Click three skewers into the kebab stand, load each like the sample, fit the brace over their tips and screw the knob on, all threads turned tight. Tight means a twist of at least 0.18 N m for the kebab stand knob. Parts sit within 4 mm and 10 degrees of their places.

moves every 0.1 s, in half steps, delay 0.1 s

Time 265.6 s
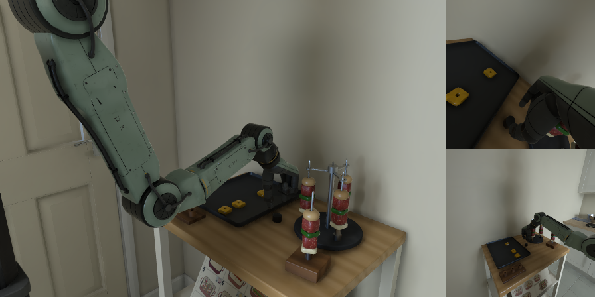C518 R539631508500600499573501569027t520524649i519588650m508553589r486548580e459587425

hold
hold
hold
hold
R503504497500494498500
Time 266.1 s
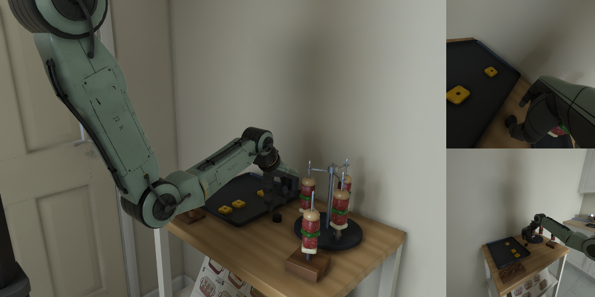C518 R539631508500600500573500569027t520524649i519588650m508553589r486548580e459587425

R503510495500488498500
R503526495500488500500
R503540497500492500500
R502542499
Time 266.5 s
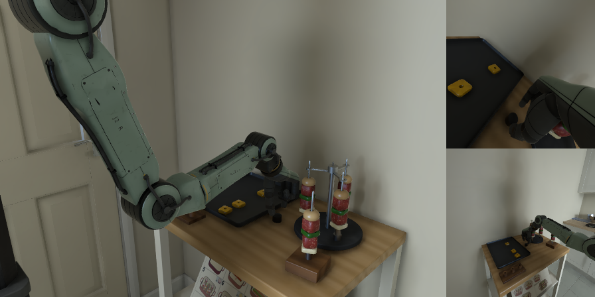C518 R539637507500600500567500574027t520524649i519588650m508553589r486548580e459587424

R500536500
R500520500
R498506500
hold
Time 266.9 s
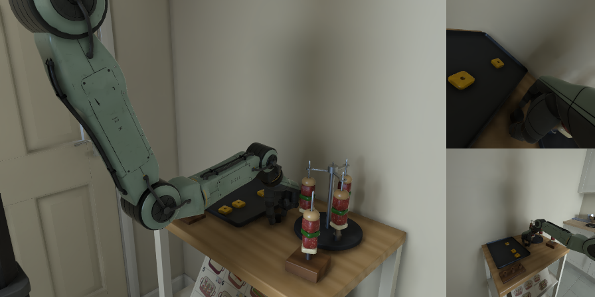C518 R539642507501600500567500574027t520524649i519588650m508553589r486548580e459587423

R500500500
Rt500502500i500499500
Rt500505500i500496500
hold
Rt500505500i500496500
Rt500504500i500496500
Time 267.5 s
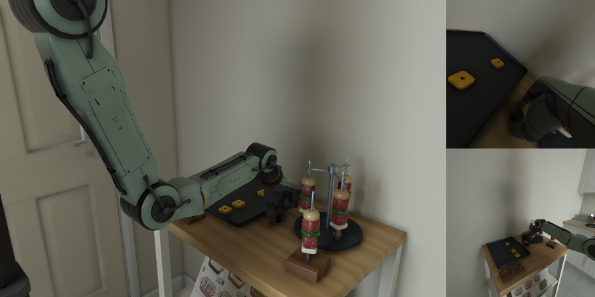C518 R539642507501600500567500574022t520528649i520585650m508553589r486548580e459587423

Rt500504500i500496500
Rt499504500i500496500
Rt500505500i501495500
Rt500505500
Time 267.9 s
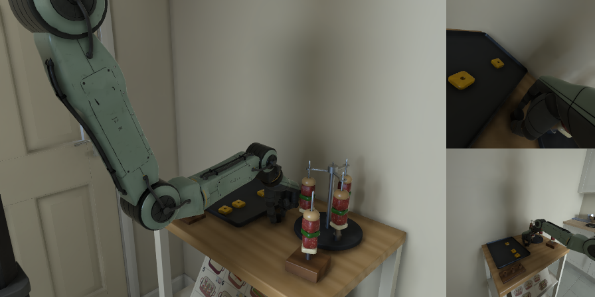C518 R539642507501600500567500574016t519533649i520582650m508553589r486548580e459587423

Rt500505500i500495500
Rt500501500i500499500
Rt500505499i500495499m500500499r500500499
Rt501509497i501491497m500500496r500500496
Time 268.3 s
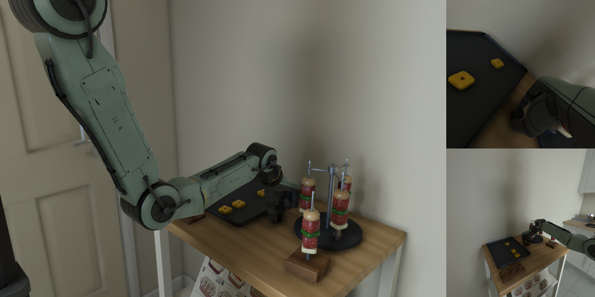C518 R539642507501600500567500574012t519535649i521579650m508553589r486548579e459587423

Rt501511497i501489497
Rm500500496r500500496
Rt501512497i502489497m500500496r500500497
Rr500500497
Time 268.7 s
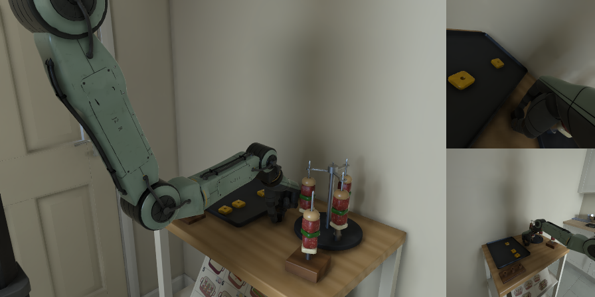C518 R539642507501600500567500574011t520536649i521578650m508553584r486548575e459587423

Rm500500496r500501497
Rm500500496r500501497
R500496500
R500476500500498500500m500500497r500501497
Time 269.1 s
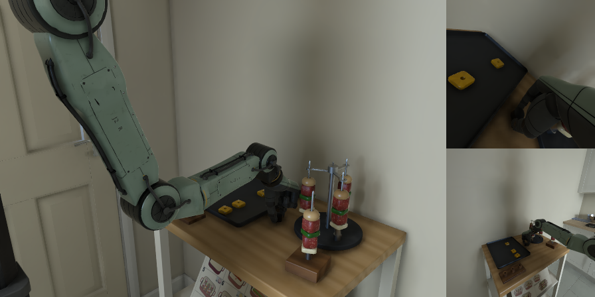C518 R539642507501600500567500574010t520536649i521578650m508553580r486549571e459587423

R502452500m500500497r500501497
R503432503500494500500
R507418506500488500500m500501498r500501498
R512408509498484500500
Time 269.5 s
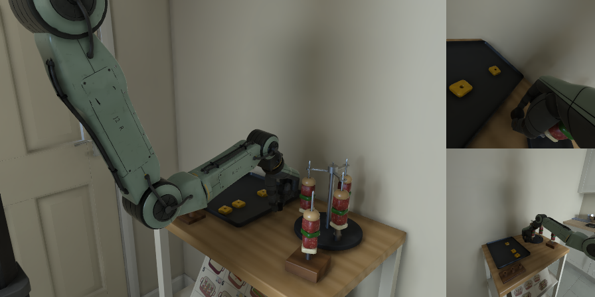C518 R540627507501600500563499578011t520536649i521578650m508553577r486551568e461586425

R517404508498482501500
R522402503498482501500
R528404497500484500500
R535406490500486500500
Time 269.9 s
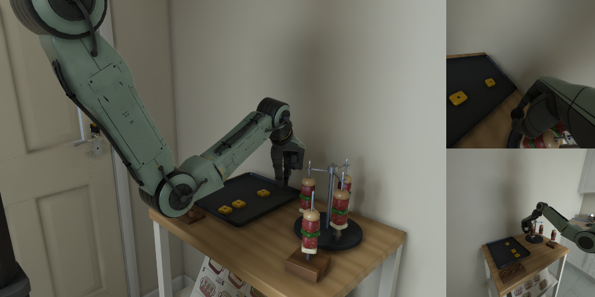C518 R545606508502600500552499585011t520536649i521578650m508554576r486551567e470582430

R542410481500488502500
R549416475500488502500
R555422468500488502500
R561432460500488502500
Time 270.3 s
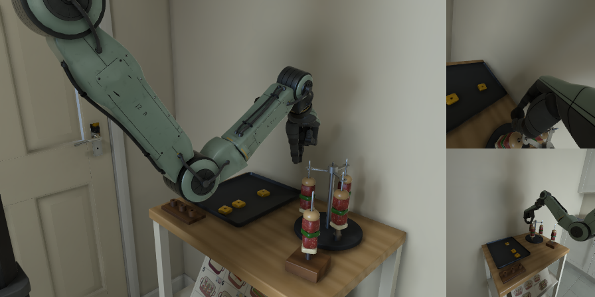C518 R555587503501600500544499590011t520536649i521578650m508554576r486551567e484574433

R568448451500486502500
R572468444500484502500
R568486443500484502500
R547508458500488500500
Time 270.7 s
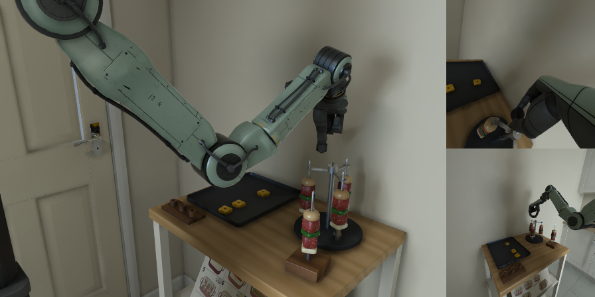C518 R570580491500600500533500594011t520536649i521578650m508554576r486551567e498566430

R526520478500494500500
R510516492500498500500
hold
hold
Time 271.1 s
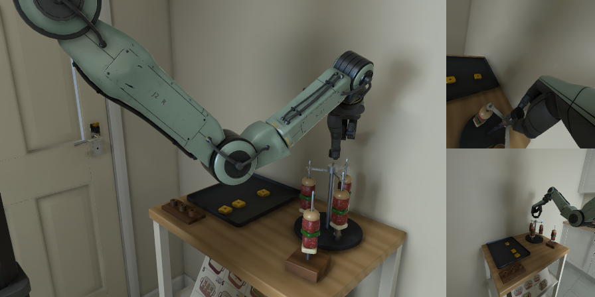C518 R574583488500600500530500595011t520536649i521578650m508554576r486551567e499565428

hold
hold
R499508496
R498516493
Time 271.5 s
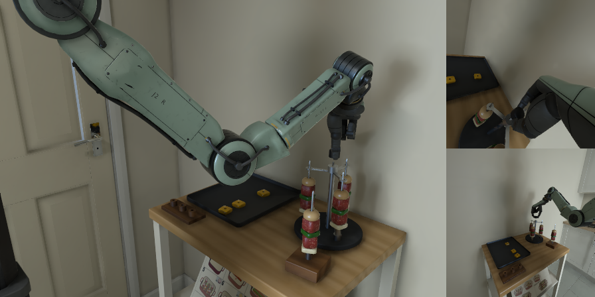C518 R574583487500600500530500595011t520536649i521578650m508554576r486551567e499565428

R497514495
R499506498
R500506498
R500508500
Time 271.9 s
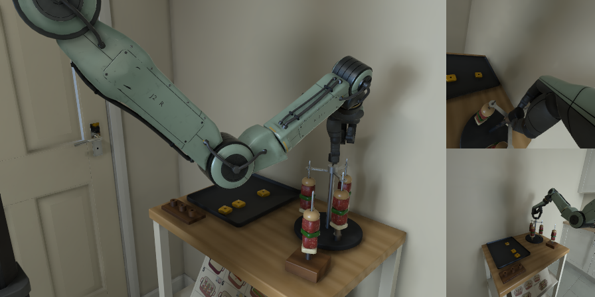C518 R574586487500600500530500595011t520536649i521578650m508554576r486551567e498566427

R500510500
R500510500
hold
R500502500
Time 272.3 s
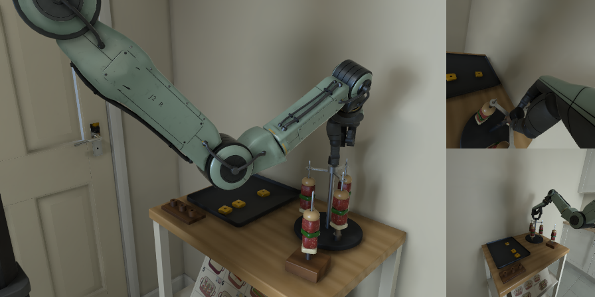C518 R574588487500600500530500595011t520536649i521578650m508554576r486551567e497567427

hold
hold
R500502500
R500504500500502500500
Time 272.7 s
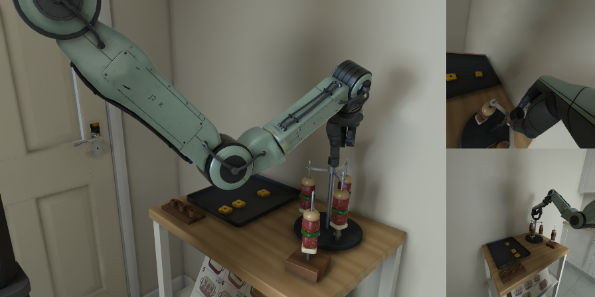C518 R574588487500600500530500595011t520536649i521578650m508554576r486551567e497567427

R500504498500512500500
R500502498500526500500
R500502500500532500500
R500502500500532500500
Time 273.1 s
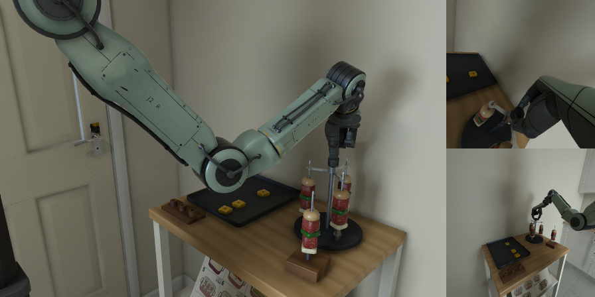C518 R574588487500600500545500589011t520536649i521578650m508554576r486551567e494569427

R500502500500530500500
R500502500500532500500
R498502500500532500500
R500502500498532500500
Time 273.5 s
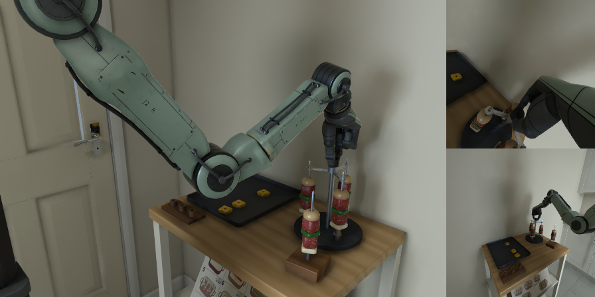C518 R573588487500600501565499576011t519536648i521578650m508554576r486551567e490572428

R500502500498532500500
R500502500500528500500
R500502500500518500500
hold
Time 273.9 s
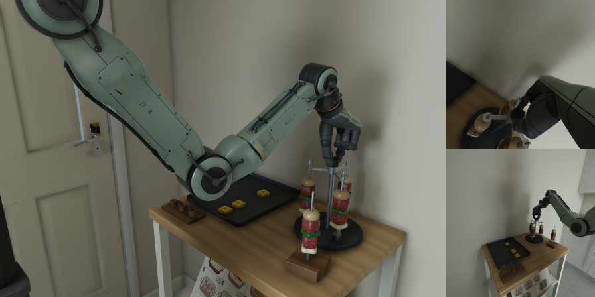C518 R573588487500600501579500561011t519536648i521578650m508554576r486551567e487574429

hold
Rt502509498i501492498
Rt500503499i500497499
Rt500499500i500501500
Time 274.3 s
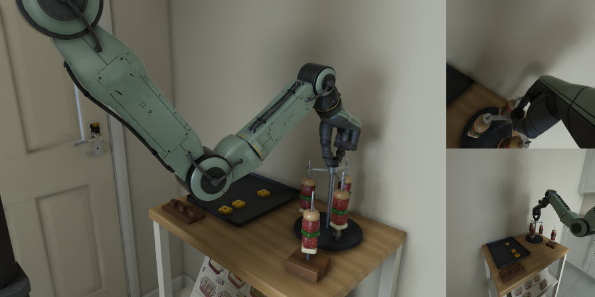C518 R573588487500600500580500561012t519536649i521578650m508554576r486551567e487574429

hold
Rt500499500i500501500
R500500500t500499500i500501500
Rt500497500i500503500
Rt500492500i499507500m500499504r500499504
Rt500489500i499510500m500500507r500497507
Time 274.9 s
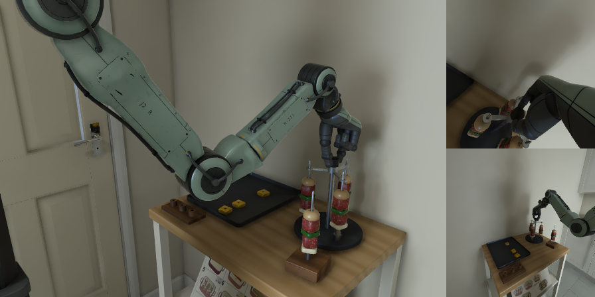C518 R573588487500600500579500561018t519531649i521583650m508554577r486551568e487574429

Rt501488500i499512500m500500507r500497508
Rt500488500i499512500m500500507r500499507
Rt500488500i499512500m500499506r500500505
Ri500507500m500499505r500500504
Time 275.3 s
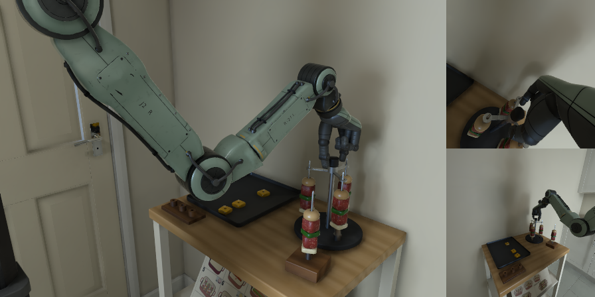C518 R573588487500600500579500561040t519517649i519598650m508553586r486548577e487574429

Ri500503500m500499503
Rm500500502
hold
R496500499
R474498487
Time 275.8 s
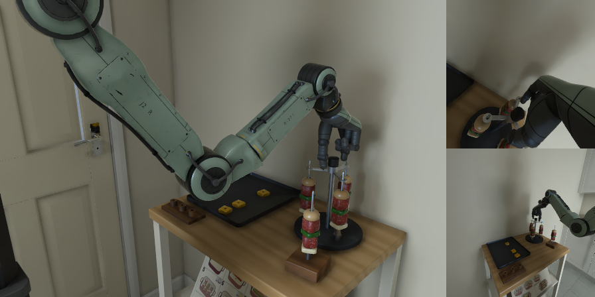C518 R573588487500600500579500561046t519512649i520601650m508553590r486548579e486574429

R456496477
R467496482
R487498493
Ri500494500
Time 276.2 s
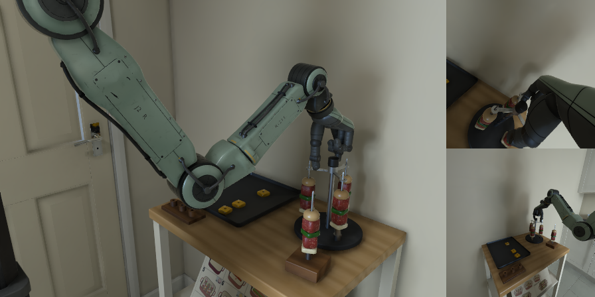C518 R567588483500600501580499561049t519512649i519606650m508553590r486548579e482577427

Ri500493501
Ri500492501
Ri501492501
Ri501491500
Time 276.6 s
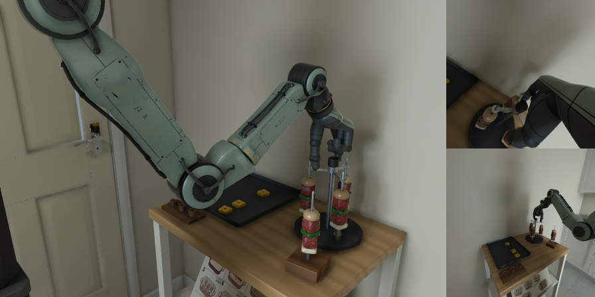C518 R567588484500600500579500561048t519512649i519605650m508553590r486548579e482577427

Ri501490500
R499500496i501489500
R501500478i501489500
R502498459i501489500
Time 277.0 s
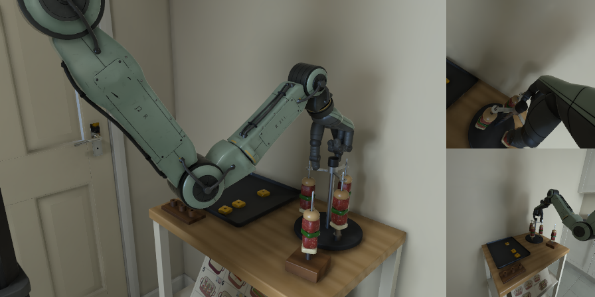C518 R568588483500600501579500561048t519512649i520604650m508553590r486548579e482577426

R489500452i500486500
R469500457i501484500
R453498482
R452498511i501499500
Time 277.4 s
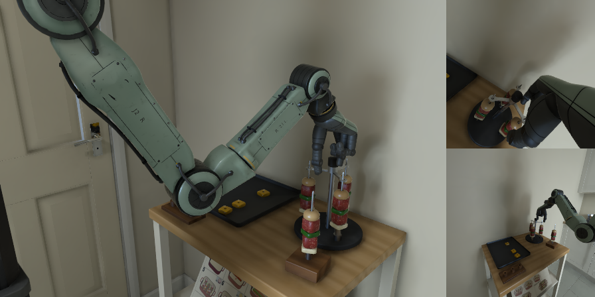C518 R564588474500600501580499560042t519512649i520593650m508553590r486548579e478580422

R464502536i500507500
R485504552i499509500
R513502547
R536498529
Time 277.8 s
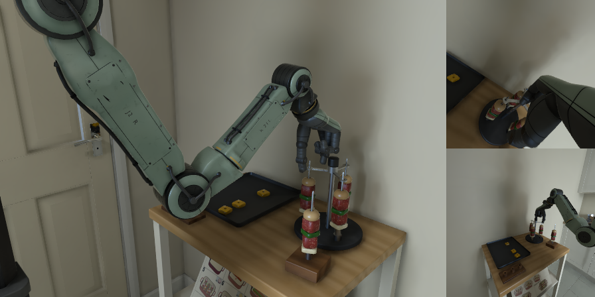C518 R558588483500600500579500561045t519512649i520599650m508553590r486548579e477580426

R542498506
R539500483
R532500463i498502500
R519500449
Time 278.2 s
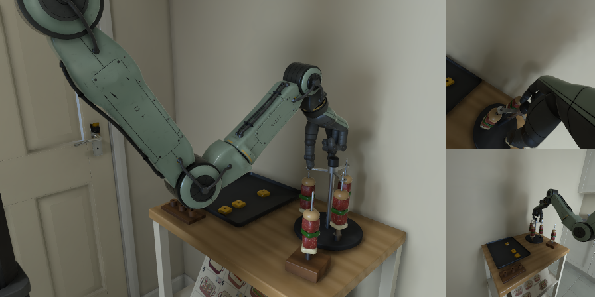C518 R566588484500600500579500562048t519512649i521604650m508553590r486548579e482577426

R497498446
R474498454i499490500
R455498483i501491500
R450500510i501496500
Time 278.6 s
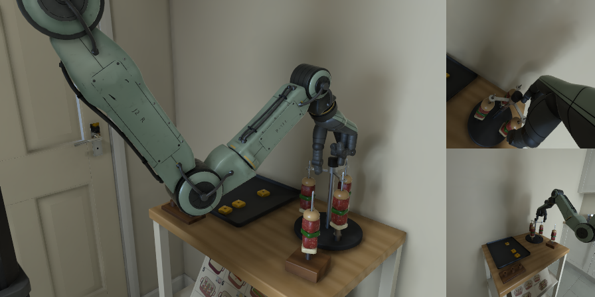C518 R565588474500600501580500561046t519512649i518600650m508553590r486548579e478580422

R464502536i501501500
R485502552
R513500547
R534500531
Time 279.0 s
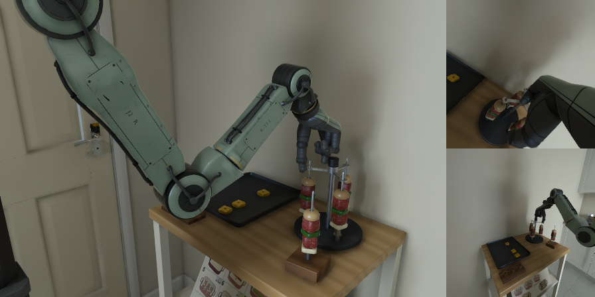C518 R558588483500600500579500561046t519512649i519600650m508553590r486548579e477580426

R542498506
R539498483
R532498463i498502500
R519498449
